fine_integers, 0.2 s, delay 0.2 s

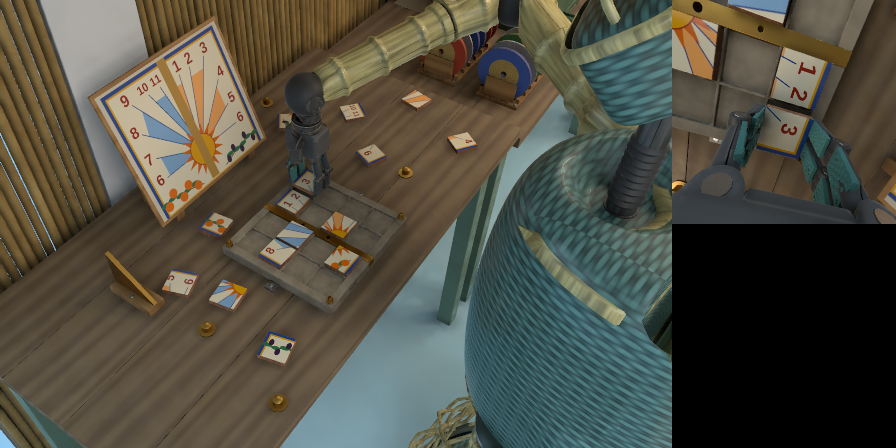R 698 -47 53, 0 0 -100, 98 19 0, 56. Base. Camera -109 682 1095, 47 -48 -74, -71 -71 0
69758,-4686,5252,-20044,-24180,38,5570,0,0,0

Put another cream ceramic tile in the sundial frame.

69699,-4538,4775,-20037,-24181,39,5265,2,0,-5
